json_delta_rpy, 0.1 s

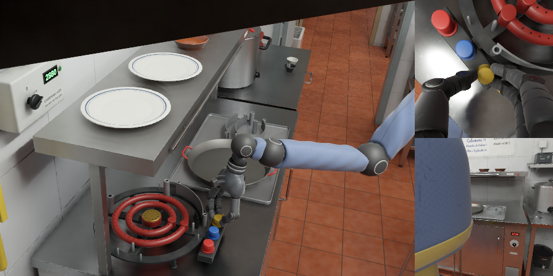R 976 -410 79, 25 0 -97, -1 -100 -1, 20, tips 0 -21 176, 15 21 177, -15 22 178. Base. Camera 1685 512 1070, -49 -71 -51, -84 54 5

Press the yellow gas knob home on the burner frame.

{"arm": {"position": {"x": 0.2, "y": 0.1, "z": -4.2}, "grip": 0.04}}
